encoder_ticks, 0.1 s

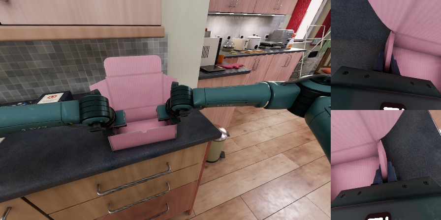R joints 99 37 -100 111 -123 72 -103, 541 -112 29, 64 4 -77, 8 -100 1, 9. L joints 98 34 -98 113 -125 81 -92, 527 107 29, 63 5 -77, 8 -100 0, 14. Torso joints 318. Base. Camera 114 -17 356, 82 -16 -55, -19 -98 0
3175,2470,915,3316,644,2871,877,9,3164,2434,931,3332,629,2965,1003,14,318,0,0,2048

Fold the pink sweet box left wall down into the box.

3169,2472,906,3321,620,2866,887,6,3151,2432,918,3329,606,2956,1011,25,317,0,0,2048
